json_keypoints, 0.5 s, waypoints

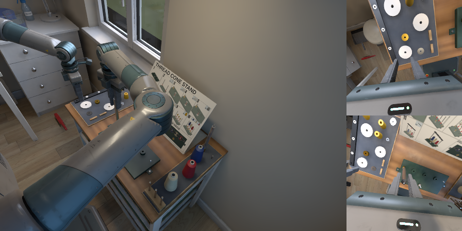R 539 190 173, 0 0 -100, 25 -97 0, 25. L 453 436 81, 0 0 -100, -8 -100 0, 43. Base. Camera 269 -418 798, 52 46 -72, 75 -64 13
{"right": {"points": [538.8, 189.8, 292.7, 533.5, 212.2, 172.7, 544.9, 168.2, 172.6]}, "left": {"points": [452.4, 435.8, 200.9, 449.9, 404.7, 80.9, 455.2, 467.4, 81.0]}, "base": [0.0, 0.0, 0.000]}

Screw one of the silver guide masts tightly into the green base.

{"right": {"points": [539.1, 189.8, 292.5, 532.4, 197.2, 172.5, 547.3, 183.3, 172.5]}, "left": {"points": [452.4, 435.9, 200.8, 449.9, 404.8, 80.8, 455.2, 467.4, 80.9]}, "base": [-0.1, 0.1, 0.000]}
